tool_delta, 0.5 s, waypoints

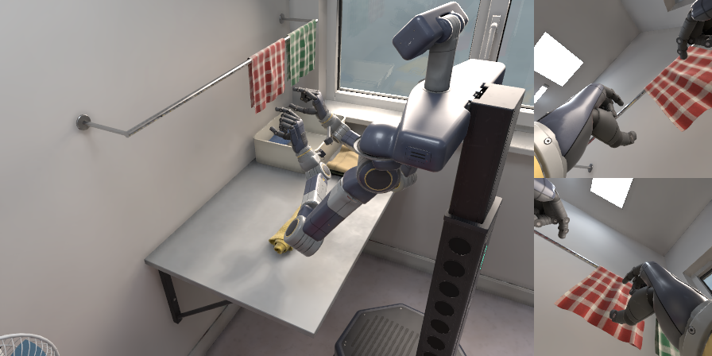R 59 654 1499, -94 -25 23, 20 -95 -23, 39, tips 15 9 124, 15 84 125, 6 43 74, -10 40 66, -21 39 60. L -13 653 1324, -84 -25 49, -30 95 -3, 39, tips 16 -10 124, 15 -84 125, 6 -43 74, -10 -40 66, -21 -39 60. Base. Camera 1808, -4 56 83, 100 7 0

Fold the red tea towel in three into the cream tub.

R499501498500500500501t500500500i500500500m500500500r500500500l500500500 L501498498500500500501t500500500i500501500m500500500r500500500l500500501 B558501417
